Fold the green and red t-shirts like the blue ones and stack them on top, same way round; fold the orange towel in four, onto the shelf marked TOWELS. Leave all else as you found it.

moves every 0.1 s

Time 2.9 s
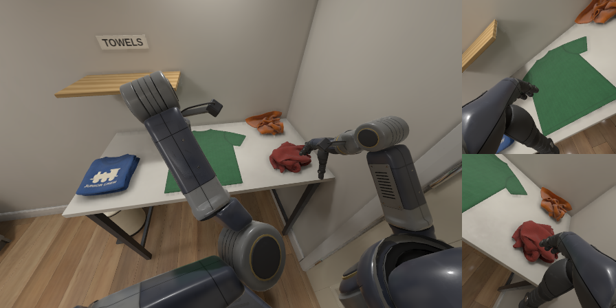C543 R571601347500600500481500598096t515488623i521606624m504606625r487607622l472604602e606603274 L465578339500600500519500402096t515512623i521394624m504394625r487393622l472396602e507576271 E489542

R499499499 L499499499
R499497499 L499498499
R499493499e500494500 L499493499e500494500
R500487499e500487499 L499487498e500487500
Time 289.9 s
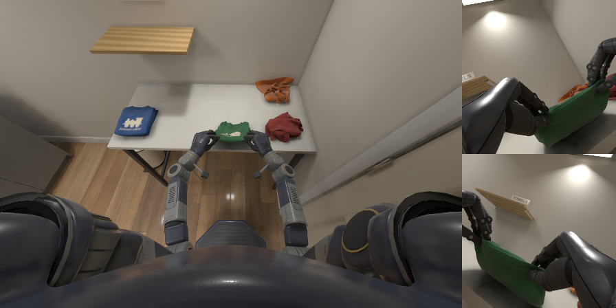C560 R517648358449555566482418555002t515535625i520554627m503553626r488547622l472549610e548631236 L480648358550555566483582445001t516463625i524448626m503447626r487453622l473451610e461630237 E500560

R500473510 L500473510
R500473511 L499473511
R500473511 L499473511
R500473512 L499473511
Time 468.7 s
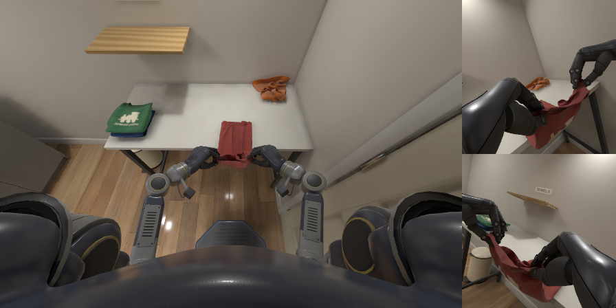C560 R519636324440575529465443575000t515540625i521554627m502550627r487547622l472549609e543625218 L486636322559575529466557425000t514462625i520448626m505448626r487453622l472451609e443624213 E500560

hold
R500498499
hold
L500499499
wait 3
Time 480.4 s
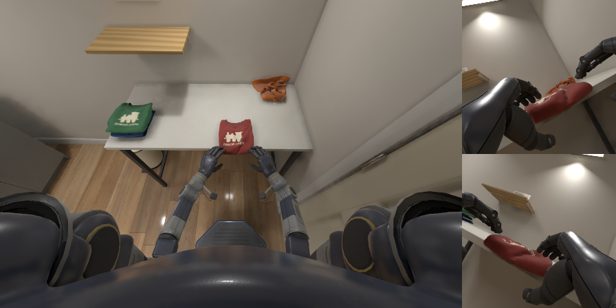C560 R524671344449555566482418554069t515505624i521589626m504589625r487590622l472591608e547630230 L487671344550555567483582445070t515496624i521411626m504411626r488410622l472409608e448630229 E500560

R496509519 L504509520
R497505513 L503505514
R498501506 L502501506
hold
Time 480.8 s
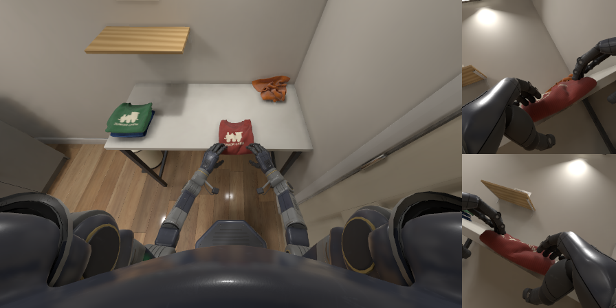C560 R523673349449555566482418555069t515505624i521589626m504589625r487590622l472591608e550631236 L488674349550555567483582445070t515496624i521411626m504411626r488410622l472409608e446631236 E500560

R500499499 L500499499
hold
hold
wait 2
R500500500
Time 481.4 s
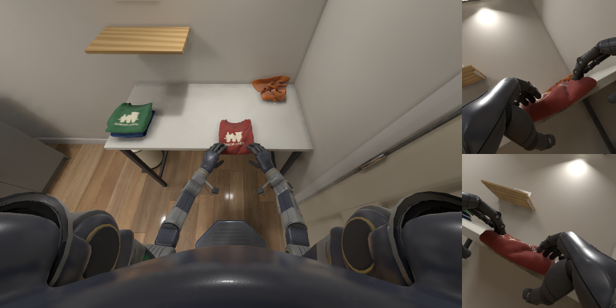C560 R523673349449555566482418555069t515505624i521589626m504589625r487590622l472591608e550631237 L488674349550555567483582445070t515496624i521411626m504411626r488410622l472409608e446631236 E500560

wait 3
R500499499
hold
hold
R500500501 L500500501
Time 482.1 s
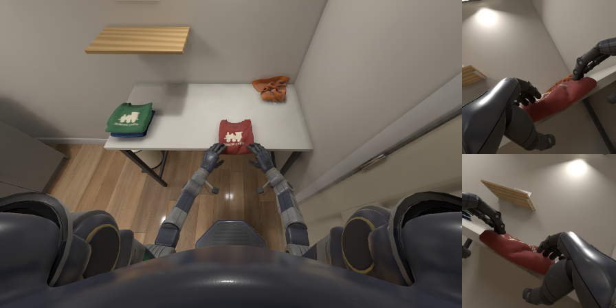C560 R523673349449555566482418555069t515505624i521589626m504589625r487590622l472591608e550631237 L488673349550555567483582445070t515496624i521411626m504411626r488410622l472409608e446631236 E500560

R500501504 L500501504
R500501507 L500501507
R500501509 L500501508
R500502508 L500502508
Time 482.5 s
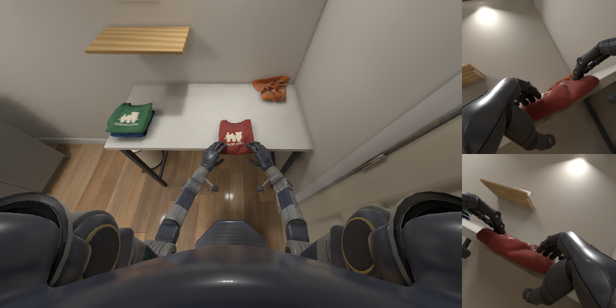C560 R523674352449555566482418555069t515505624i521589626m504589625r487590622l472591608e551631240 L488674352550555567483582445070t515496624i521411626m504411626r488410622l472409608e446631239 E500560

R500501507 L500501507
R500500504 L500501504
R500500501
hold
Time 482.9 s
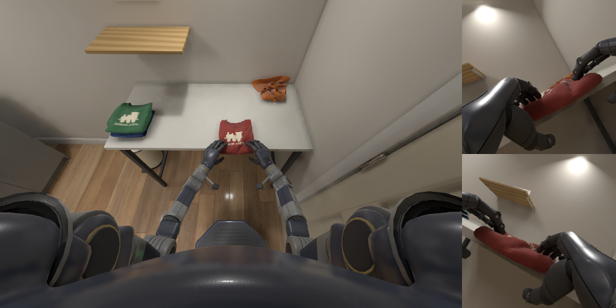C560 R523675355449555566482418555069t515505624i521589626m504589625r487590622l472591608e552631242 L488675354550555567483582445070t515496624i521411626m504411626r488410622l472409608e445631242 E500560

hold
Rt500503500m500499500r500499500l500499501 Lt500499500m500501500r500501500l500501500
R500499500t500507500i500496500m500495500r500495500l500492501 L499499500t500495500i500504500m500505500r500505500l500507501
R500498500l500493501 L499498500l500507501
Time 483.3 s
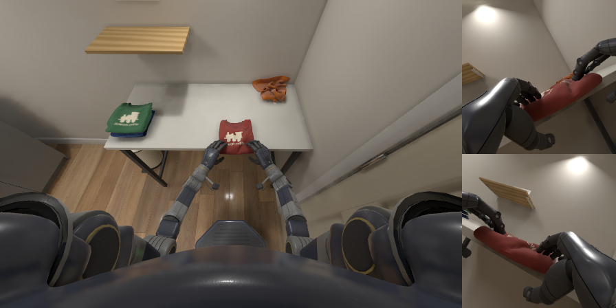C560 R523675355449555566482418555063t515509624i521587626m504587625r487587622l472586610e552631242 L488675354550555567483582445065t515493624i521413626m504414626r488413622l472413609e445631242 E500560

R500497500t500506500i500496500m500495500r500495500 Lt500495500i500504500m500505500r500505500l500507500
R500498500t500505500i500496500m500495500r500495500l500497500 L500498500t500496500i500504500m500505500r500505500l500505500
R500498500t500504500i500496500m500495500r500495500l500496500 Lt500496500i500504500m500506500r500505500l500504500
R500498500t500504500i500496500m500495500r500495500 L500498500t500496500i500504500m500506500r500505500l500505500
